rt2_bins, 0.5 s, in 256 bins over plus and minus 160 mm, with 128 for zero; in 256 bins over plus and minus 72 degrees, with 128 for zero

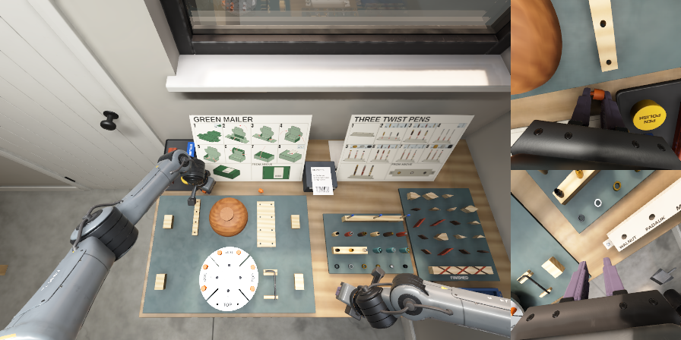R 121 -280 980, 0 0 -100, -46 -89 0, 27. L 497 203 872, 0 0 -100, 38 93 0, 21. Base. Head 0 69. Camera 216 0 1812, 36 0 -93, 0 -100 0

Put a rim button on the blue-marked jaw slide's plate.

0 128 128 128 128 128 128 181 128 128 138 128 128 128 255 128 128 128 128 128
